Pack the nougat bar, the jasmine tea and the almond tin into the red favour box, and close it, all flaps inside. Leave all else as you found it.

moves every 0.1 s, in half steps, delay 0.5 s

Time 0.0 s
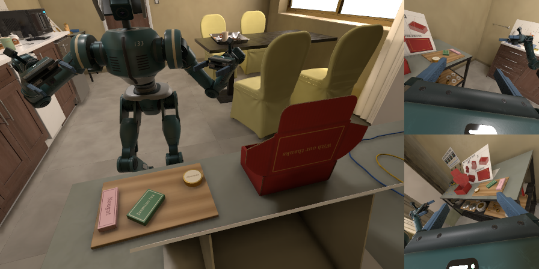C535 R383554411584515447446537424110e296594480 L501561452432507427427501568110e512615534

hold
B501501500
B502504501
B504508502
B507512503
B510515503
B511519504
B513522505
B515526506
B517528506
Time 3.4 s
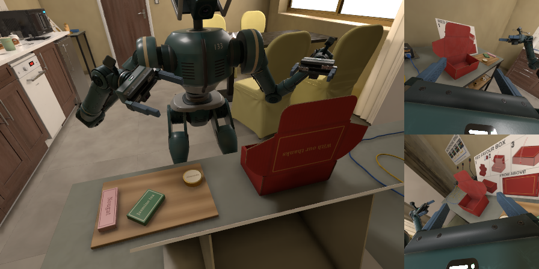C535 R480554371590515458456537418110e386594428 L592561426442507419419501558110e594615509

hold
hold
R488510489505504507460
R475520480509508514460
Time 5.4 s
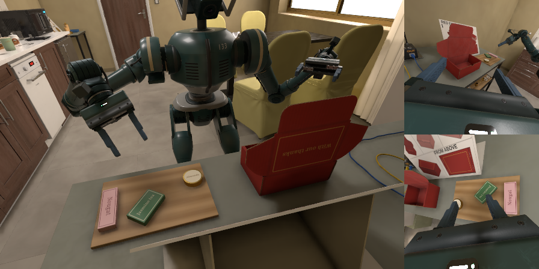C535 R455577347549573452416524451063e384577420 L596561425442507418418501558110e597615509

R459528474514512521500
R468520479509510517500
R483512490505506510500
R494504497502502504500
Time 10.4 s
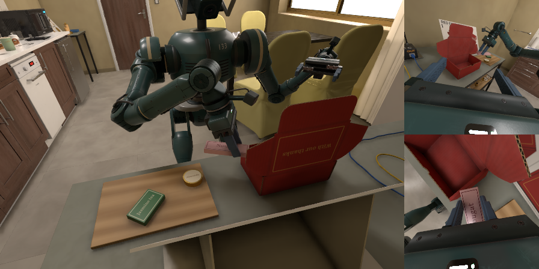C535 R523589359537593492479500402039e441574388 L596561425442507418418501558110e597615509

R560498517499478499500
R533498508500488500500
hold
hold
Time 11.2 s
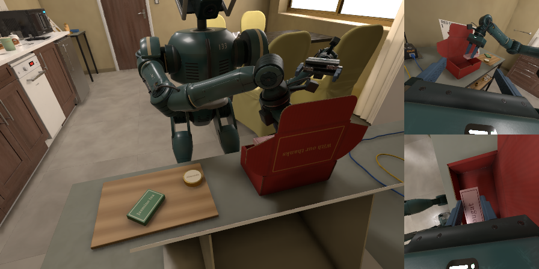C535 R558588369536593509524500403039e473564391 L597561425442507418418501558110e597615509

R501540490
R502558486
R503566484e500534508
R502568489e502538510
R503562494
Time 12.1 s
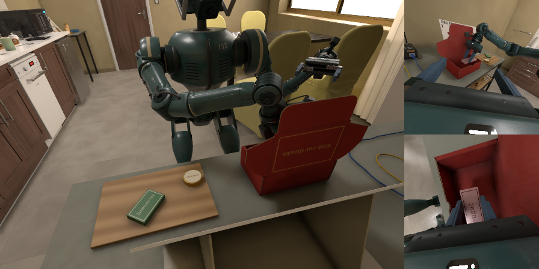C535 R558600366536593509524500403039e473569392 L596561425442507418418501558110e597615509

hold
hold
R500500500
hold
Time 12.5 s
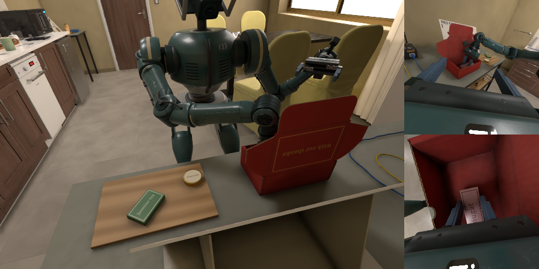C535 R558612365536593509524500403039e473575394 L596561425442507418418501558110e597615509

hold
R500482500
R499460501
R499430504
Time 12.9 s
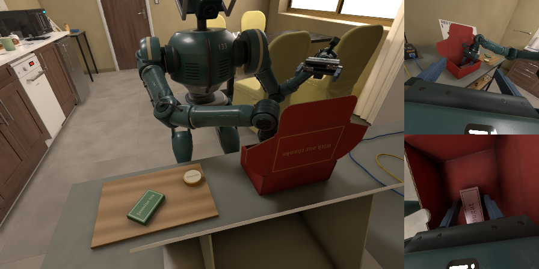C535 R558614365536593509524500403056e473576394 L596561425442507418418501558110e597615509

R496410507500502500500
R483410506500514500500
R469428502500528500523
R462456498499534499500
R460478496499536499500e460514491
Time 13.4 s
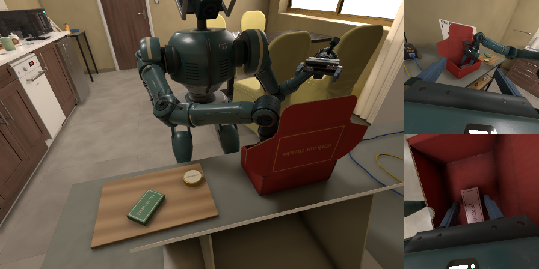C535 R558610365536593509524500403056e473574393 L596561425442507418418501558110e597615509

R459492495500538500500e463518493
R460496493500538500500e464516495
R459498492500538500500
R457498491500536500500
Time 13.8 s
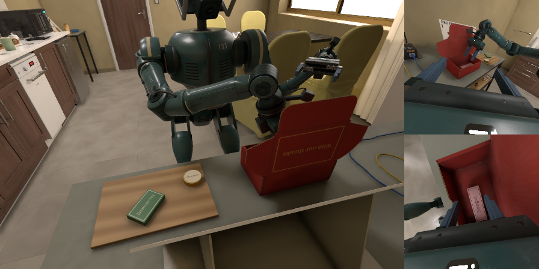C535 R555592366537593505513500401059e469567390 L596561425442506419418501558110e597615509

R454498488500536500500
R453498487500538500500
R450500487500538500500
R447502484500536500500
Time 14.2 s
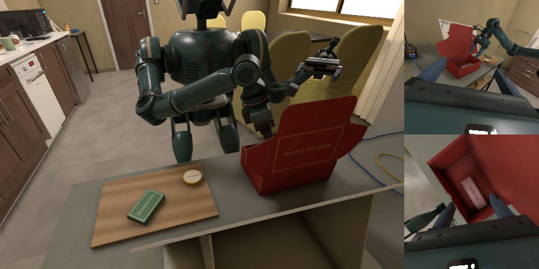C535 R546588365538592493485499401079e460570388 L596561425442506419418501558110e597615509

R444502479500538500500
R441502476500538500500
R439504475500536500500e455496499
R438506473500536500500e452490499
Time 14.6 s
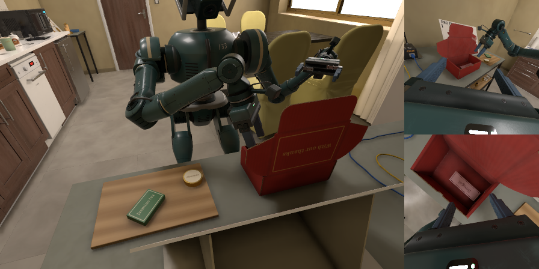C535 R537588363535592484461499408079e452572388 L596561425442506419418501558110e597615509

R438504473500538500500
R436504472500538500500e458490502
R436504472500538500500e455482502
R436504472500538500500e458488505
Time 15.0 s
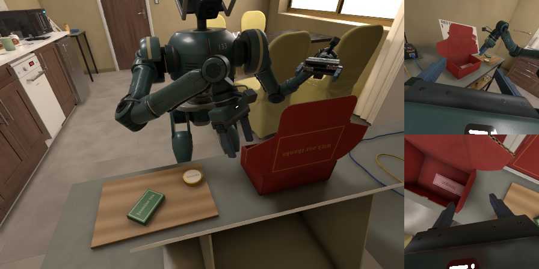C535 R524588358529592473433499425079e443574388 L596561425442506419418501558110e597615509

R438504473500536500500
R436506475500536500500e465488506
R436504475500538500500e459480506
R436502475497538500500
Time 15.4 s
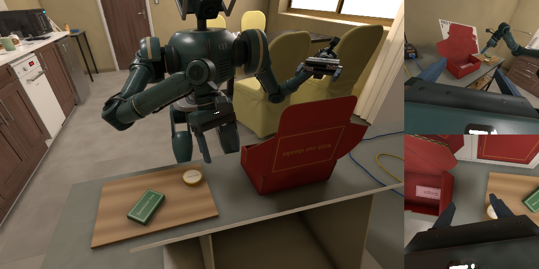C535 R510589352520592466415499447079e433572388 L596561425442507419418501558110e597615509

R436504475499538501500
R435504476500538500500
R436504475500538500500
R436504475500538500500e472478507
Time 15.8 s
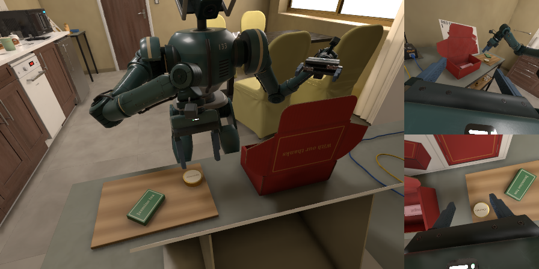C535 R496590346510592461404499473079e424570389 L596561425442507418418501558110e597615509

R437504478500536500500
R437504478499536499500
R448504480499532499500
R460502485500524500500
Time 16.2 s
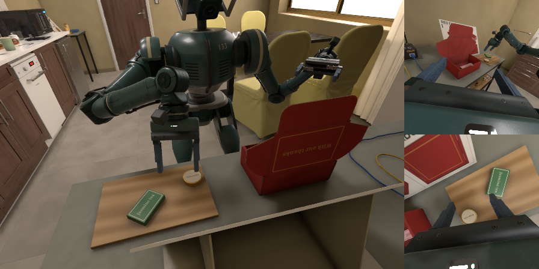C535 R483591342500591459400499499079e418568391 L596561425442507418418501558110e597615509

R477500493500512500500
R493500496500504500500
hold
hold
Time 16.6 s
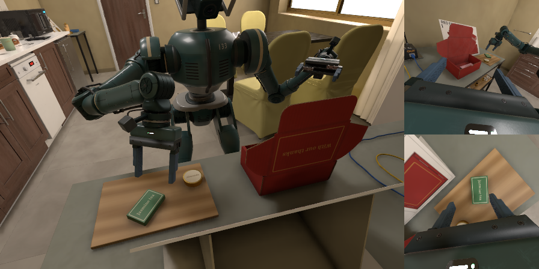C535 R468592336488591461405500530079e412566393 L596561425442507418418501558110e597615509

R500520497
R498542493
R498560490
R498566490
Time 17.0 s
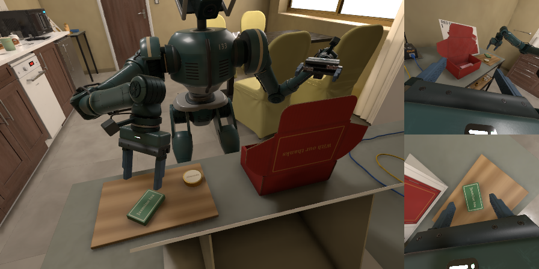C535 R462592334484591462409500541079e411565394 L596561425442507418418501558110e597615509

R498562496
R499548499
R500532500
R500518500
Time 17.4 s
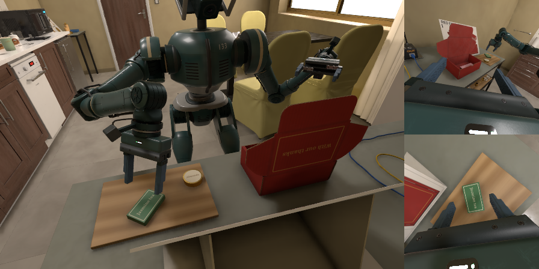C535 R462597333483591462409500541079e411567394 L596561425442507418418501558110e597615509

R500506500
R500502500
R500500500500500500464
R500500500
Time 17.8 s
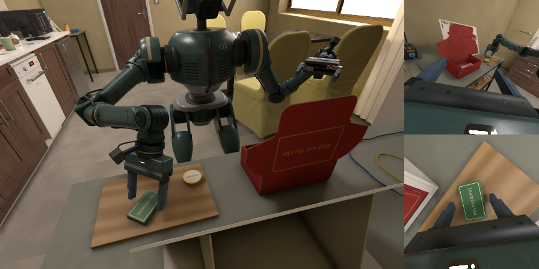C535 R462609332483591462409500541079e410573396 L596561425442507418418501558110e597615509

hold
hold
hold
hold
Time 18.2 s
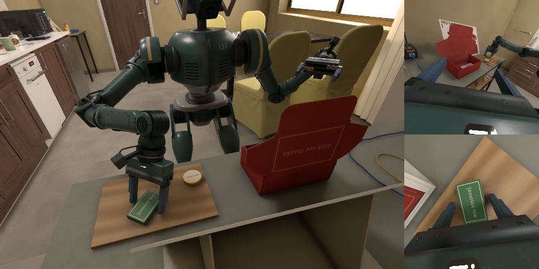C535 R462612332484591462409500541079e410574396 L596561425442507418418501558110e597615509

hold
hold
R500484500
R503466500500498500500
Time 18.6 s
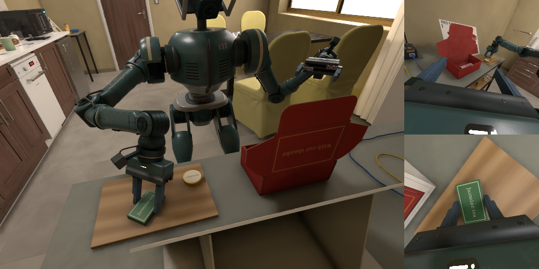C535 R462612332483591462409500541054e410574396 L596561425442507418418501558110e597615509

R513446506500490500500
R526438513500482500500
R538452518500472500500
R545474522500466500500
R548484522500464500500
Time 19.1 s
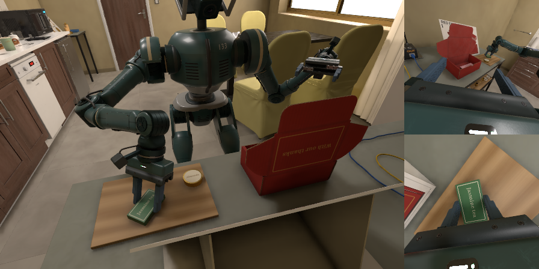C535 R462612332483591462409500541052e410573396 L596561425442507418418501558110e597615509

R549486523500464500500
R548488525500464500500
R548488525500464500500
R549486523500464500500
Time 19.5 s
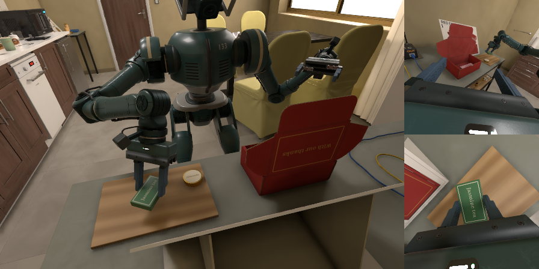C535 R467599334489591460404500528052e411569394 L596561425442506418418501558110e597615509

R549486523500464500500
R548486525500464500500
R548486525499464499500
R551488524500466497500
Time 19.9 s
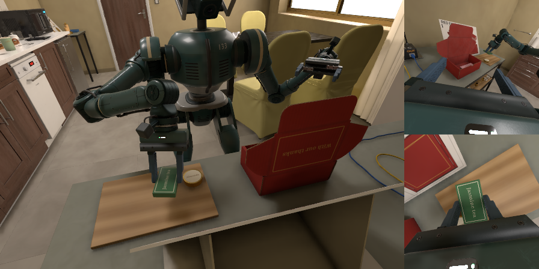C535 R476597339498591459400500505052e413568393 L596561425442507418418501558110e597615509

R549490523500466500500
R551490524500464500500
R552490523500464500500
R553490521500464500500
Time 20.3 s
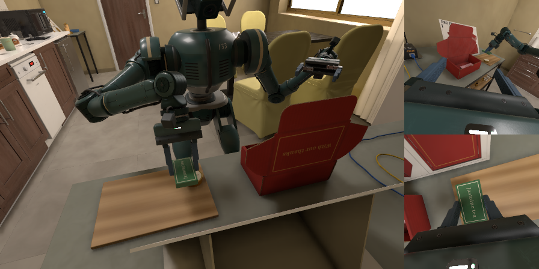C535 R488593344510591460404500474052e415567392 L596561425442507418418501558110e597615509

R553492521500464500500
R553494521501464499500
R555496520501464499500
R556496519499464499500
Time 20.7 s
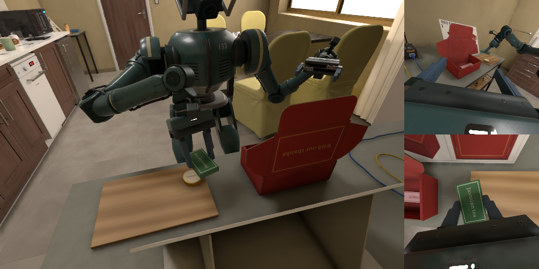C535 R499591350521591464414500449052e420567390 L596561425442507418418501558110e597615509

R559498518499464499500
R559498518500464500500
R559498518500464500500
R559498518499464499500
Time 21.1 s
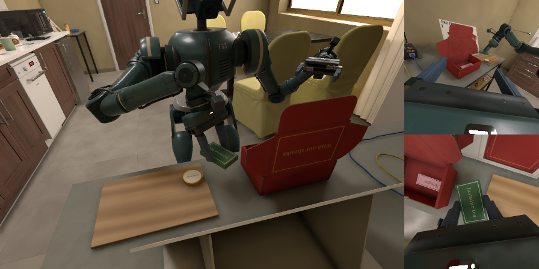C535 R511589355530591472431500427052e426566388 L596561425442507418418501558110e597615509

R559500518499466499500
R559500518500466500500
R559498518500464500500
R557498517500464500500
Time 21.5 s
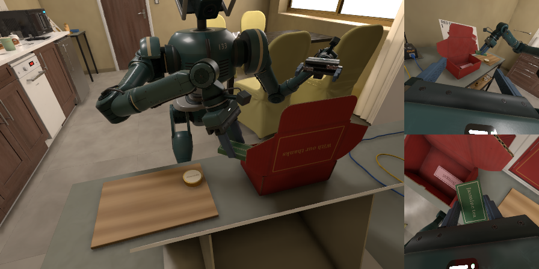C535 R524589359537591481454500411052e435565386 L596561425442507418418501558110e597615509

R557500517500464500500
R557500517499464499500
R556498519500466497500
R548498516501472499500
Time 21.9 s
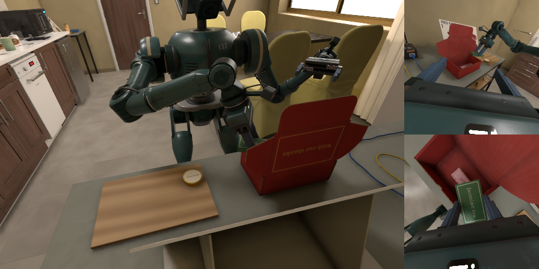C535 R537589363541591491479500402052e446564386 L596561425442507418418501558110e597615509

R536498511500478500500
R520500505499488499500
R506500503499496499500
hold
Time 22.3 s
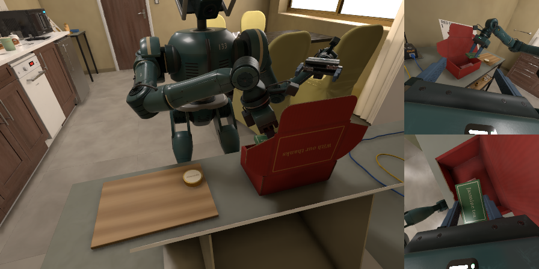C535 R548588366541591502504500400052e458562387 L596561425442507418418501558110e597615509

hold
R502522491
R503546484501500501500
R503564484
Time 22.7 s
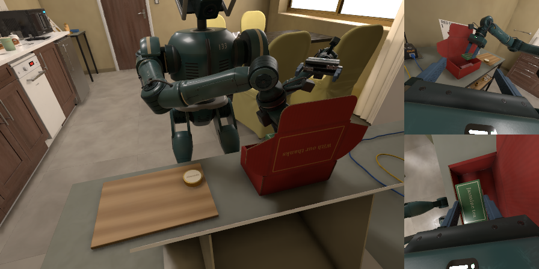C535 R557588369541591510524500403052e467560389 L597561425442507418418501558110e597615509

R504570487
R501568490
R500556494
R500536497
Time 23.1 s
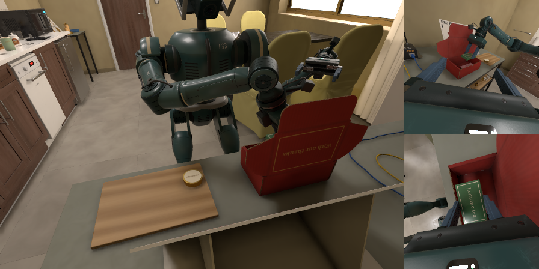C535 R557589369541591510524500403052e467561389 L596561425442507418418501558110e597615509

R501520499500500500518
R500508500
hold
hold
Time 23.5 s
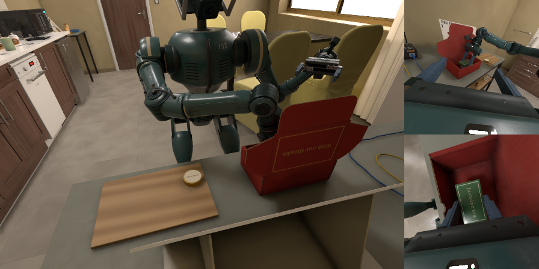C535 R558604366540591511524501403052e468567390 L596561425442507418418501558110e597615509

hold
hold
R500484500
R500464500
